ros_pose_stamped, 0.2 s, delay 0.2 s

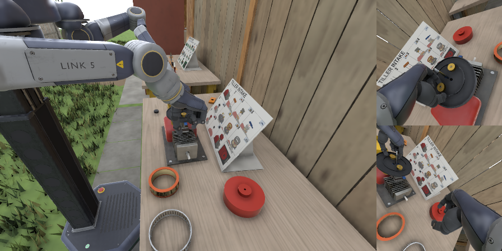R 465 -290 324, 0 1 -100, 91 42 0, 22, tips 15 21 124, 15 72 126, 6 44 74, -10 40 66, -21 39 59. L 503 46 218, -1 1 -100, -84 55 1, 15, tips 14 -26 124, 15 -68 125, 7 -43 72, -10 -40 63, -21 -39 58. Base. Camera 380 -688 606, 18 81 -56, 98 -21 1
right_pose: {position: {x: 0.4645, y: -0.2904, z: 0.3237}, orientation: {x: -0.537, y: -0.843, z: -0.003, w: 0.002}}
right_gripper: {position: 0.0217}
right_thumb: {thumb_x: 0.0148, thumb_y: 0.0211, thumb_z: 0.1242}
right_index: {index_x: 0.0151, index_y: 0.0720, index_z: 0.1255}
right_middle: {middle_x: 0.0062, middle_y: 0.0435, middle_z: 0.0743}
right_ring: {ring_x: -0.0100, ring_y: 0.0404, ring_z: 0.0660}
right_little: {little_x: -0.0215, little_y: 0.0390, little_z: 0.0595}
left_pose: {position: {x: 0.5029, y: 0.0465, z: 0.2183}, orientation: {x: -0.474, y: 0.880, z: 0.008, w: 0.001}}
left_gripper: {position: 0.0150}
left_thumb: {thumb_x: 0.0144, thumb_y: -0.0256, thumb_z: 0.1243}
left_index: {index_x: 0.0151, index_y: -0.0682, index_z: 0.1252}
left_middle: {middle_x: 0.0065, middle_y: -0.0430, middle_z: 0.0721}
left_ring: {ring_x: -0.0099, ring_y: -0.0399, ring_z: 0.0635}
left_little: {little_x: -0.0214, little_y: -0.0391, little_z: 0.0579}
base: {forward: 0.0000, left: 0.0000, turn_left: 0.000}

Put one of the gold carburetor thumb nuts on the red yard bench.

right_pose: {position: {x: 0.4645, y: -0.2912, z: 0.3238}, orientation: {x: -0.537, y: -0.843, z: -0.003, w: 0.002}}
right_gripper: {position: 0.0216}
right_thumb: {thumb_x: 0.0145, thumb_y: 0.0217, thumb_z: 0.1246}
right_index: {index_x: 0.0148, index_y: 0.0722, index_z: 0.1255}
right_middle: {middle_x: 0.0061, middle_y: 0.0436, middle_z: 0.0744}
right_ring: {ring_x: -0.0100, ring_y: 0.0405, ring_z: 0.0662}
right_little: {little_x: -0.0211, little_y: 0.0390, little_z: 0.0601}
left_pose: {position: {x: 0.5053, y: 0.0462, z: 0.2201}, orientation: {x: -0.358, y: 0.934, z: 0.002, w: 0.002}}
left_gripper: {position: 0.0016}
left_thumb: {thumb_x: 0.0158, thumb_y: -0.0372, thumb_z: 0.1219}
left_index: {index_x: 0.0165, index_y: -0.0576, index_z: 0.1231}
left_middle: {middle_x: 0.0065, middle_y: -0.0433, middle_z: 0.0720}
left_ring: {ring_x: -0.0103, ring_y: -0.0399, ring_z: 0.0635}
left_little: {little_x: -0.0206, little_y: -0.0392, little_z: 0.0577}
base: {forward: -0.0001, left: 0.0000, turn_left: 0.000}
